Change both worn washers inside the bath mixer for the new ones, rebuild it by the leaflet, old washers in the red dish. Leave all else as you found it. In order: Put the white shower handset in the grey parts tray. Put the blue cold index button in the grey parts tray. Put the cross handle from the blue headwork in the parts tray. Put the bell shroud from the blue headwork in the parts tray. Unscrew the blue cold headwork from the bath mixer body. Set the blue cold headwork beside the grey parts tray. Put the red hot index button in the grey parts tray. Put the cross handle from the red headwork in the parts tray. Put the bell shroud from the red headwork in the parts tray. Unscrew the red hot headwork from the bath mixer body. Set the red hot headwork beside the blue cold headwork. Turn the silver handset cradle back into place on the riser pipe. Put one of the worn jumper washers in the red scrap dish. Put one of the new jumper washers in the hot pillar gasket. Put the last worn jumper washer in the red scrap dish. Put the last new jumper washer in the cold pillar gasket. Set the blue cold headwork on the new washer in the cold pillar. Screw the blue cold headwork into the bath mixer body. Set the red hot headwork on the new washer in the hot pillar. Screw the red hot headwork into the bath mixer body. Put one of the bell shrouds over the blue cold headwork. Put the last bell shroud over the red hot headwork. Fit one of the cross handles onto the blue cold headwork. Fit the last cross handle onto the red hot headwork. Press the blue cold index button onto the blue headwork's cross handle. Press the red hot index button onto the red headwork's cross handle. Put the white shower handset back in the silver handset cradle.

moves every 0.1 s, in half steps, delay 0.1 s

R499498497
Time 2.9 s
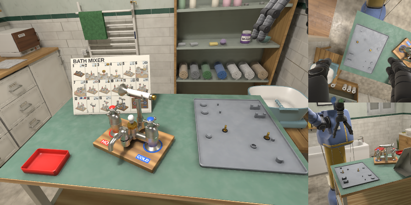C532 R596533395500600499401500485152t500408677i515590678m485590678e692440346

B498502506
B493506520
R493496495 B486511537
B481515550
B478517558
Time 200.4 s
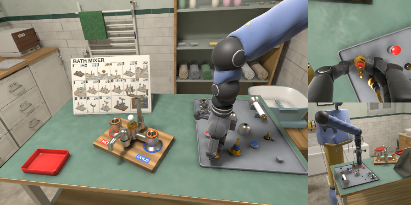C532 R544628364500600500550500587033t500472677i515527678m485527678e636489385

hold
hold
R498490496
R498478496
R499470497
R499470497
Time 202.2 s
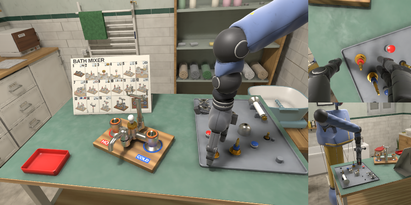C532 R544622364500600500550500587120t500427682i515570683m485570683e637486384

Rt500493497
hold
hold
R497472501t500507500i500495500m500495500
R497442505t500513500i500488500m500488500
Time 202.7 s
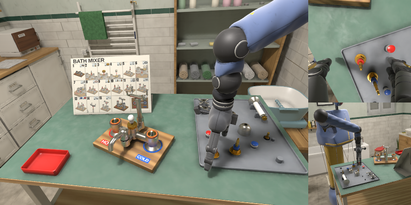C532 R544622364500600500550500587152t500408676i515590678m485590678e637486384

R491418516t500512500i500488500m500488500e520450482
R485406529t500509500i500489500m500489500e514444480
R475406543500500500500t500507500i500489500m500489500e507448483
R468412556t500506500i500489500m500489500e497454486
R461422563t500505500i500489500m500489500e481460492
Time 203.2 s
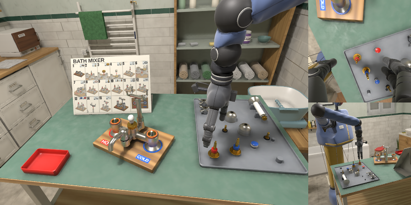C532 R541601371499600500550500587126t500425677i515573678m485573678e640473380

R453430567t500506500i500489500m500489500e471466497
R445438569t500507500i500489500m500489500e456470501
R439444567t500508500i500489500m500489500
R429452563t500509500i500488500m500489500
R423462561t500509500i500488496m500489497
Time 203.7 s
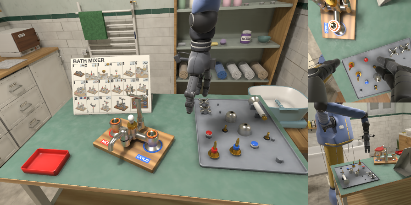C532 R527583390500600499550501587099t500434677i515556678m485556678e630463379

R415470556t500509500i500488491m500488492
R408476548t500509500i500487484m500488486e408490509
R402486539t500509500i500489486m500488485e402494508
R397494529t500511493i500490491m500489490e398504507
R395504517t500512488i500490497m500490496e399512505
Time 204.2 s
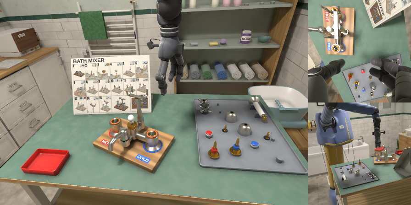C532 R504577405500600499550501587065t500448677i515535663m485536665e606459381

R397510509t500512484i500489499m500491499
R396518499t500511488i500488500m500487500
R398530490t500509494i500494500m500489500
R400538482t500507498i500495500m500494500
R405542475t500505500i500496500m500496500
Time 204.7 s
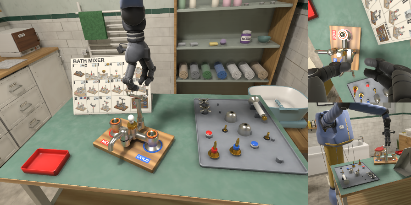C532 R475581407500600499550501587030t500467659i515520660m485520661e578464382

R407554472t500502502m500498499
R403578464t500498507i500496498
R412586461t500497503i500494497m500500502
R431604462t500502499i500497497m500499508
R498502503500500500500t500505497i500496497m500499511 B500500500
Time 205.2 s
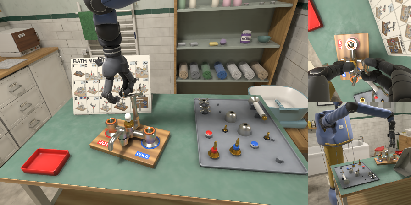C532 R457590401501600500550500586019t500476659i515520661m485514647e558471380

Rt500508496i500494497m500496510
Rm500497506
Rt500504499i500496499
Rt500503499i500497499m500499505
R493510493t500503500i500497499m500499505
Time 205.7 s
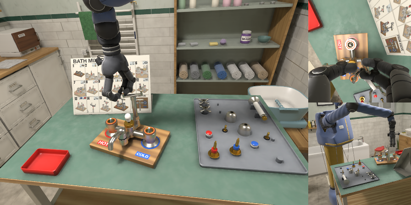C532 R458588403502600500551499586007t500483655i515515658m485511652e558470379

R495510494t500503500i500497500
R497508493i500497500
R499508494t500502500
R499506494t500502500i500498500
R499506494t500502500
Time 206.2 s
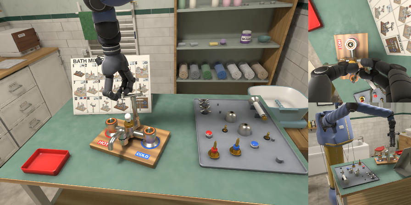C532 R458588403502600500550499586001t500487655i515510657m485510653e559469379

R501504496t500502500
R501502496
R503502495t500502500
R503500495
Rt500493504i500507503m500508505
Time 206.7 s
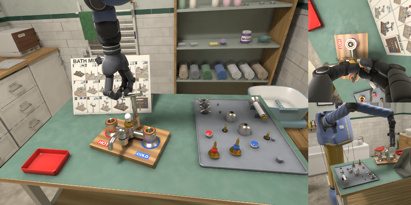C532 R458588402502600500550500586000t500490655i515509657m485509654e560469380

R502496497t500491504m500510506
R502492497t500493503m500511507
R502490497m500511507e499490497
R501488498e496482492
R501486498m500506504e494480491
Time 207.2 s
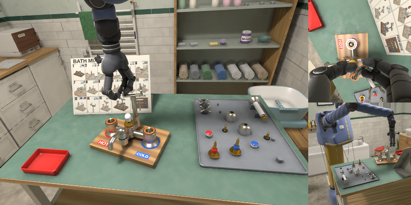C532 R458586402502600500550500586011t500482659i515516660m485516660e560467379

R501488498m500499499e496486492
R499486497m500495497
R498488496
R499486497
R499486497
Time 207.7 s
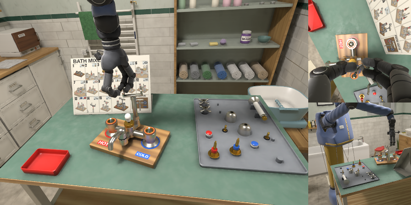C532 R458583403501600500550500586013t500482659i515516660m485518661e560463377

R501486496
R501488496
R499486497
R499488497
hold
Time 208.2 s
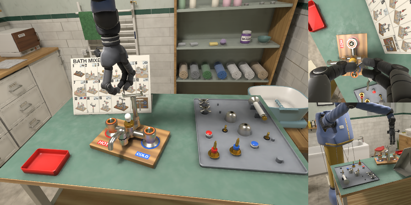C532 R458580402501600500550500586012t500482659i515516660m485517660e560461376

hold
hold
hold
R498498496
R496498495
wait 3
R506480499501500503500
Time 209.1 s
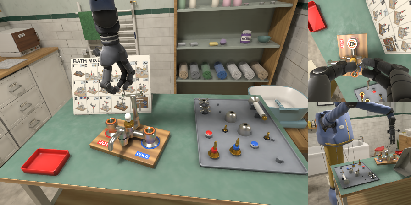C532 R458580402501600500550500586012t500482659i515516660m485517660e560461376

R511464498501498503500
R517462497501488503500
R518472498500476500500
R524474500500464500500
R527472499500454500500
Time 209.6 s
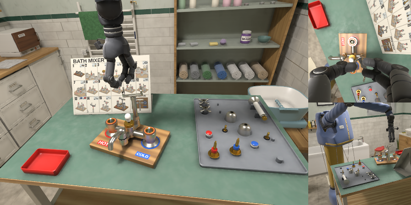C532 R462573403500600500542500591012t500482659i515516660m485517660e565456376

R530476499500448500500
R527482499501448498500e514468487
R516490499501458498500e491446467
R504492498500470500500e468422444
R501494496500484500500e472444456
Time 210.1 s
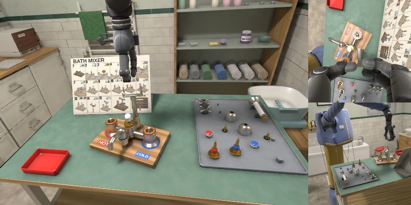C532 R468569403500600500499500600012t500482659i515516660m485517660e570444371

hold
R503498499
hold
hold
hold
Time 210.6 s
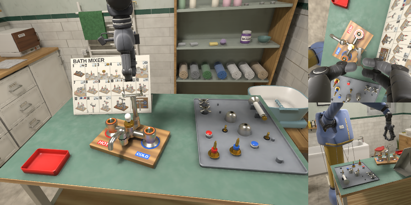C532 R469568403500600500492500600012t500482659i515516660m485517660e567437365

R496496492
hold
R498498496
hold
hold
hold
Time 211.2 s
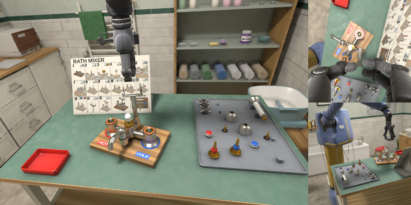C532 R469568403500600500492500600012t500482659i515516660m485517660e567437365

Rt500498503i500503503m500502503
Rt500485513i500518514m500518514
Rt500458521i500545521m500545521
Rt500439516i500560515m500560515
Rt500448505i500553503m500553503
hold
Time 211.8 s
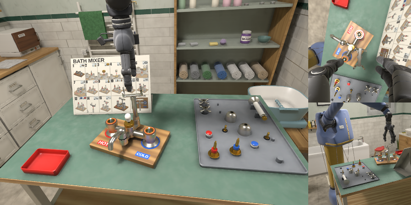C532 R469568403500600500492500600093t500442681i515558682m485558682e567437365

Rt500485496i500514497m500514497
hold
hold
R501514498t500506500i500493500m500493500
R503530499t500512500i500488500m500488500
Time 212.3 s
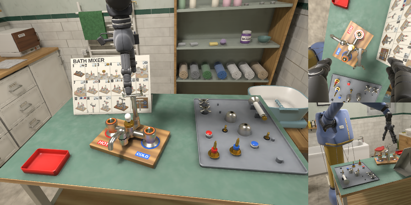C532 R469569403499600500492500600152t500409677i515590678m485590678e567437365

R503538499t500511499i500489499
R503536499t500509499i500490499m500490499
R501536498t500506499i500489499m500490499
R499536497t500506500i500488500m500489500
R498532496t500506500i500488500m500488500
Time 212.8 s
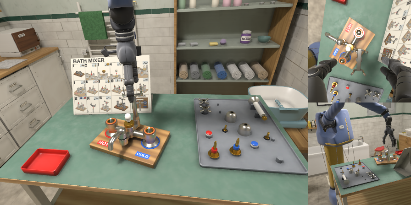C532 R469578403500600500492500600126t500424677i515572678m485573678e566442368

R498524496t500507500i500487500m500488500
R499518497t500508500i500487500m500488500
R499510497t500508500i500487500m500488500
R499504497t500509500i500488500m500488500
Rt500509500i500488500m500488500
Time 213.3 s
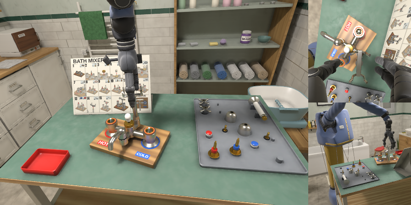C532 R469585403500600500492500600094t500436677i515551678m485553678e565446370

Rt500509500i500488500m500488500
R498496496t500510500i500488500m500488500
Rt500510500i500488500m500488500
Rt500512500i500488500m500488500
R501496498t500512500i500488500m500488500
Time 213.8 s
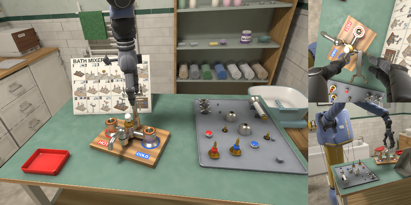C532 R469585403500600500492500600061t500451677i515533678m485535678e565446370

Rt500512500i500495500m500495500
R500498500t500512500i500496500m500495500
Rt500512500m500496500
Rt500501500i500499500m500498500
Rt500503499i500496499m500495499
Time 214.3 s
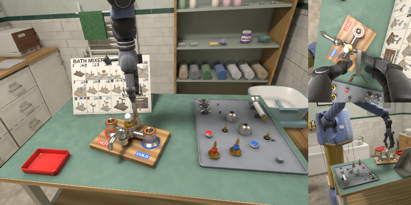C532 R470585404499600500492500600033t500470677i515524678m485525678e565446370

Rt500503500i500499500m500499500
Rt500505500
Rt500504500
Rt500505500i500496500m500495500
R499500494t500505500
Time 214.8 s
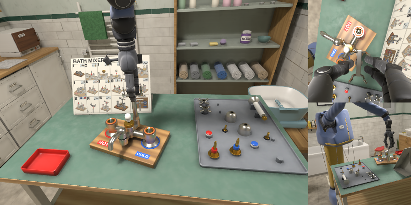C532 R470585404500600500492500600027t500473677i515523678m485523678e565446370

R499502494t500505500i500496500m500495500
Rt500505500i500496500m500495500
R499498497500506500500t500499500i500496500m500495500
R499498497500516500500t500499500i500496500m500495500
R498498499500526500500i500496501m500499500
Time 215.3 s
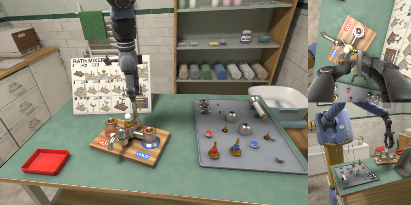C532 R470586403500600500494500600017t500478677i515517678m485517678e565447371

R499498497500532500500i500496500
R501498496500534500500i500495500m500500499
R501498496500534500500i500494500
R499498497500532500500t500503499i500498499m500496498
R501498496500528500500t500511496i500493496m500488496
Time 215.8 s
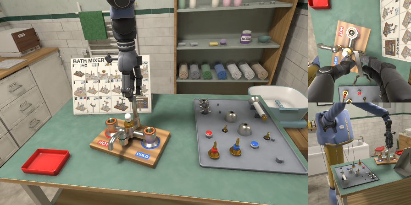C532 R470586403499600500525500597016t500476677i515511679m485519679e567450373

R499498494500524500500t500519493i500488494m500482494
R499498494501520498500t500522491i500485493m500479492
R501498496501518498500
R501498496500518500500
R501498496500520500500
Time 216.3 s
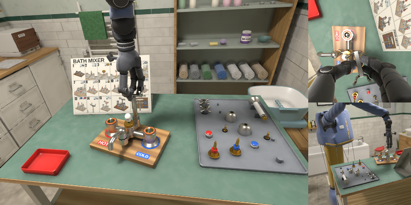C532 R470586403500600500544500590012t500479676i515509677m485518679e568452374

R501498496500520500500m500479491
R501498496498518499500
R501498496498518499500
R501498496500518500500
R501498496500512500500
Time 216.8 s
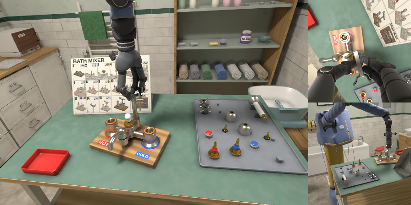C532 R470586403500600500559500581012t500479676i515509677m485518679e569454376

R501498496500508500500
R501498496501508498500
R501498496501508498500
R499498494500506500500
R501498496500506500500i500488495m500478491
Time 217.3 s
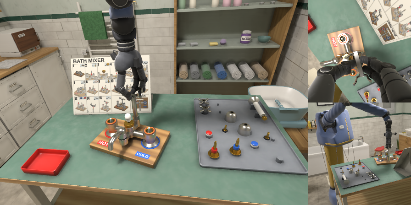C532 R470586403500600500565500576012t500479676i515509677m485518679e569455376

hold
hold
R499498494500506500500
R499498494500512500500
R501498496500514500500
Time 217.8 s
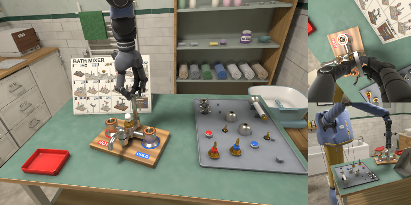C532 R470586403499600500568500573012t500479676i515509677m485518679e570455377

R501500496500514500500
R501500496501512498500
R499500494501508498500
hold
R501500496500504500500
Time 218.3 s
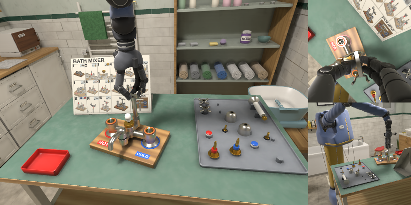C532 R470586403500600500575500566011t500479676i515509677m485516678e570456377

R501500496500506500500
hold
R501500496499508497500
R499500494499512497500
R499500494500514500500e494506501
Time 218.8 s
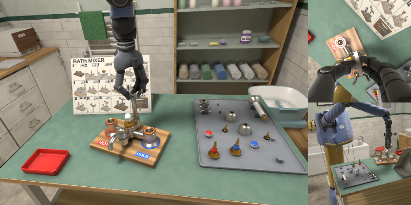C532 R470586404500600500579500561011t500479676i515508677m485517679e570457377

R501500496500514500500
hold
R499500494i500490496m500477490
R499498497500500500500
hold
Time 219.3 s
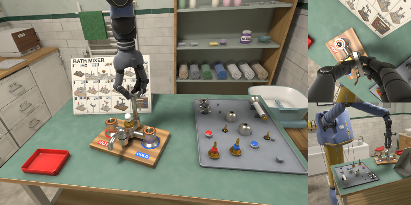C532 R470586404500600500583501556011t500480676i515508677m485519679e570457377

hold
hold
hold
R499498497501486498500
R498500496502472497500
R498500496502466497500
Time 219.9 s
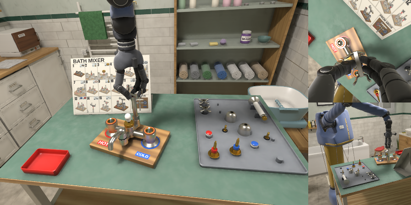C532 R470586404500600500578501563011t500480676i515509678m485517679e570457377

R499500497501466498500
R501498496500478500500i500487494m500480491
R502496497
R502494497i500484493m500482492
R501492496
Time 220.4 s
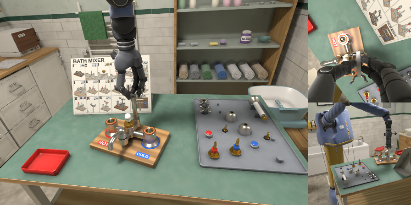C532 R469585404500600500565500576010t500480676i515511678m485514678e569454376

R501492496
R501490496
R501490496501500498500
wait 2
R499488497
hold
R501486496
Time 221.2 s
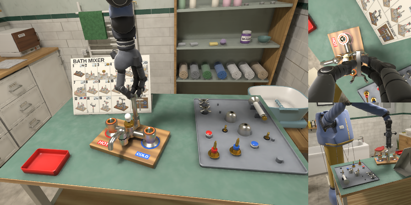C532 R470585404500600500564500576009t500481675i515511679m485514678e569454375

R501484496
Rt500515494i500485493m500485493
Rt500512495i500488494m500487494
Rt500515494i500486493m500486493
Rt500517493i500485493m500485493
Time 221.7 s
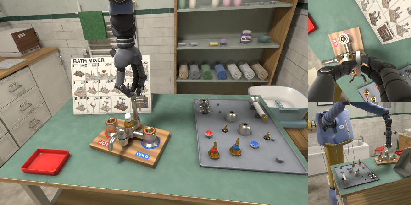C532 R470583404500600500565500576009t500481676i515511678m485513677e569453375

Rt500513495i500490495m500489495
Ri500490496
R499498497500494500500
R499498497500482500500
R499498497501472498500
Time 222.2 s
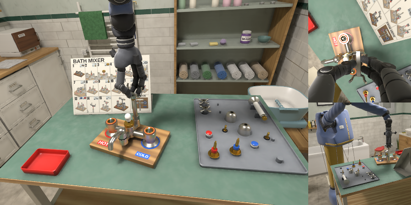C532 R470583404500600500562500579009t500480676i515511678m485513677e569453375

R499498497501470498500
R499500497500476500500t500515494i500487494m500488495
R499502497t500517493i500486493m500486494
R499504497t500519492i500484493m500485494
R499504497t500517493i500486494m500486494
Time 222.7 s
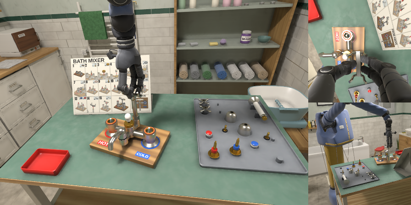C532 R470584404500600500546500589009t500480676i515510678m485513677e568451374

R499504497t500518493
R499504497t500519492i500484493m500485493
R499504497
R499506497
R501508496
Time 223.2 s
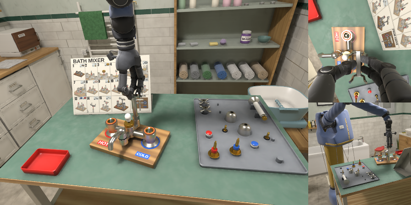C532 R469585404500600500546500589009t500481675i515511678m485513677e568452374

R501508496
R502510497
R502512497
R501514496
R499498497
hold
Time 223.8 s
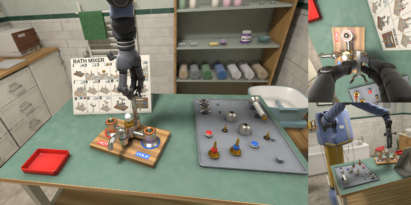C532 R469585404499600500546500589008t500482675i515511678m485514677e568452375

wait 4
Rt500514494i500488494m500488495
R501498496t500505498i500496498m500496498
Rt500499500i500501500m500501500
Rt500498500i500502500m500502500
Rt500497500i500503500m500503500
Rt500496500i500504500m500504500
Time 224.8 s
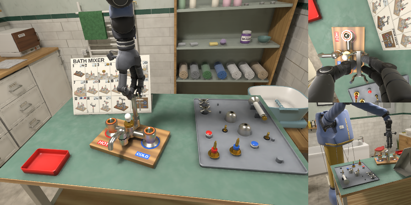C532 R470585404500600500546500589013t500480675i515514679m485516678e568452374

Rt500490501i500512500m500508500
Rt500489501m500507500
Rt500494501m500506500
Rt500501501
R499496497t500504501
